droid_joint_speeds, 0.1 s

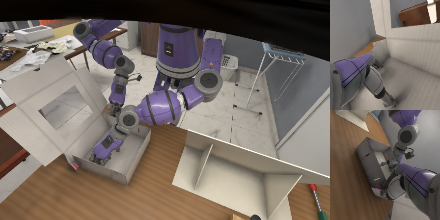R joints 72 37 -93 121 9 -72 49, 418 -44 79, 27 -24 -93, 76 65 5, 0, tips 16 37 124, 17 50 125, 6 45 66, -10 42 59. L joints 73 25 -82 70 40 -41 49, 581 58 12, -3 -10 -99, -97 23 1, 69, tips 14 10 122, 15 -106 123, 6 -43 74, -10 -40 66. Torso joints 493. Base. Camera 797 402 607, -67 -34 -66, -52 85 10

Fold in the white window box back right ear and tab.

[-0.18, 0.41, 0.23, 0.08, 0.00, 0.47, 0.38, 1.00, 0.000, 0.000, 0.000, 0.000, 0.000, 0.000, 0.000, 0.000, 0.000, 0.000, 0.000, 0.000, 0.00, 0.00, 0.00, 0.00, 0.00, 0.00, 0.00, 0.29, 0.000, 0.000, 0.000, 0.000, 0.000, 0.000, 0.000, 0.000, 0.000, 0.000, 0.000, 0.000, 0.000, 0.000, 0.000, 0.00]
